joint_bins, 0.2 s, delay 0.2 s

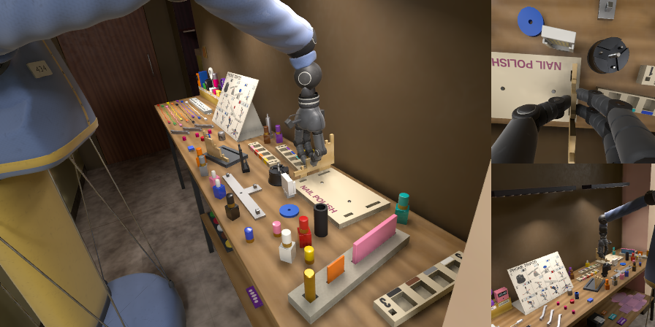R joints 99 22 -120 80 -65 12 42, 894 -143 905, 1 0 -100, -28 96 0, 2, tips 0 -12 176, 15 12 177, -15 12 177. Torso joints 759. Base. Camera 639 -932 1323, 5 89 -45, 98 -12 -13

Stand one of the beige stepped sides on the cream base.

127 128 128 128 128 127 128 0 128 128 128 128 128 128 128 128 128 128 128 128 128
